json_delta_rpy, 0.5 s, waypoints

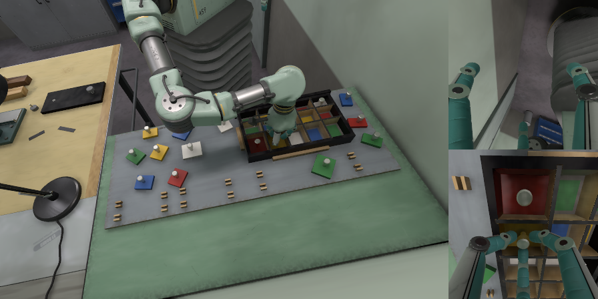R 512 -162 64, 0 0 -100, -36 93 0, 24, tips 0 -20 147, 17 10 147, -17 10 147. L 264 159 353, -12 39 -92, 4 -92 -39, 142, tips 0 82 147, 71 -41 147, -71 -41 147. Base. Camera 690 -552 679, -41 33 -85, 75 65 -11

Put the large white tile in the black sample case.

{"right": {"position": {"x": -27.7, "y": -25.1, "z": 29.6}, "grip": 0.21, "thumb": {"thumb_x": 0.0, "thumb_y": -3.0, "thumb_z": 0.0}, "index": {"index_x": 3.1, "index_y": 1.6, "index_z": 0.0}, "middle": {"middle_x": -2.8, "middle_y": 1.5, "middle_z": 0.1}}, "left": {"position": {"x": -0.1, "y": 0.0, "z": 0.1}}}
